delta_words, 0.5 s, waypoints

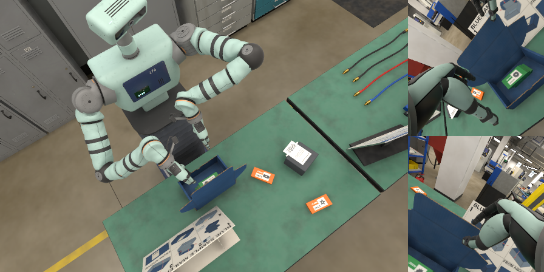R -154 983 300, 35 93 3, 53 -18 -83, 18, tips 12 18 105, 13 61 106, 6 36 62. L -112 1007 475, 1 100 9, -55 -7 83, 54, tips 13 6 105, 13 -84 105, 5 -37 62. Base. Camera 1320, -10 90 44, 99 11 0

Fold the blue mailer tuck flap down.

R right 35 down 3 near 31 ccw 1 open 1t500500500i500500500m500500500 L right 3 down 2 near 4 tipaway 0 close 1t500500500m500500500 B500500500
